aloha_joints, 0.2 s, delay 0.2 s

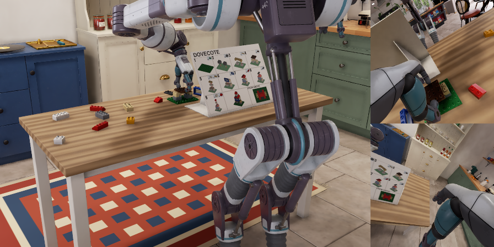R joints 39 145 -49 141 48 -4 75, 404 -490 352, 0 0 -100, 100 0 0, 119, tips 21 -14 152, 30 130 154, 6 130 155. L joints 99 28 -96 73 111 -92 -118, 680 121 53, 0 6 -100, 95 32 2, 34, tips 23 -21 138, 24 -95 138, 9 -56 80. Torso joints 457. Base. Camera -1159 608 594, 90 -25 -35, -26 -97 0
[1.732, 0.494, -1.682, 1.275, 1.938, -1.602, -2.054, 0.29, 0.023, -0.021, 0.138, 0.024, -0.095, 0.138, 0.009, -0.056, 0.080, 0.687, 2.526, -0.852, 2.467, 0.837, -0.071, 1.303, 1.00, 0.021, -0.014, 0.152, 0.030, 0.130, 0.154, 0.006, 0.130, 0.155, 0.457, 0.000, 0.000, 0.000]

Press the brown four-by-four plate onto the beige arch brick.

[1.719, 0.485, -1.688, 1.253, 1.931, -1.596, -2.068, 0.16, 0.025, -0.044, 0.131, 0.027, -0.073, 0.131, 0.009, -0.055, 0.080, 0.682, 2.528, -0.846, 2.465, 0.840, -0.069, 1.305, 1.00, 0.021, -0.014, 0.152, 0.030, 0.130, 0.154, 0.006, 0.130, 0.155, 0.456, 0.000, 0.000, 0.000]
